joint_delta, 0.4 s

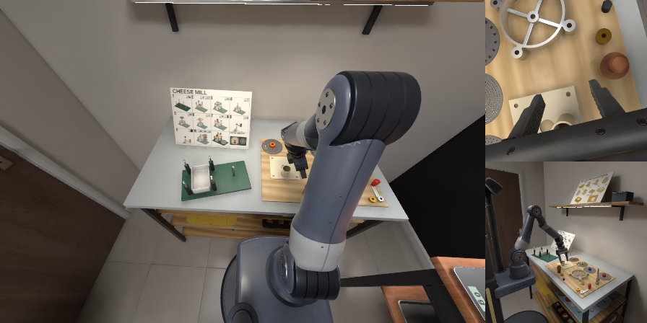R joints 1 31 102 -31 51 -71, 447 -99 90, 0 -40 -91, -100 -1 0, 66. Torso joints 521. Base. Camera 16 156 680, 62 2 -78, 3 -100 0

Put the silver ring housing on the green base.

R635600370483583590500 B500500500
